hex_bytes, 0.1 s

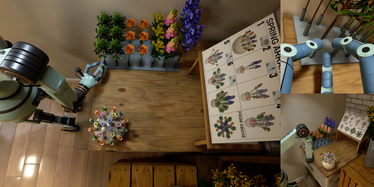R -176 868 450, 45 12 88, 89 3 -46, 17, tips 0 -16 147, 15 8 146, -15 8 146. Base. Camera 955, 4 95 32, 100 -4 0

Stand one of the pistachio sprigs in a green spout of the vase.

8027F980A80E81A820DFF800800800800800800800800800800800800
